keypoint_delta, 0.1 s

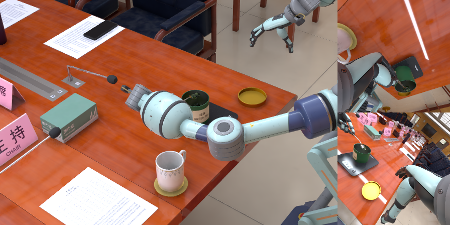R 309 1076 1661, 1 100 0, -92 1 40, 96, tips 15 -21 117, 21 115 119, 4 116 120, -13 115 117. L -36 1151 1442, 59 23 77, 2 -96 27, 0, tips 16 -41 123, 17 -53 125, 7 -45 63, -10 -44 56. Camera 2041, -3 63 78, 100 5 0

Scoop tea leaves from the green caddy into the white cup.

R500500500t500499500i500500500r500499501 L500501500500494501500503498t504482492i502518492r500500500
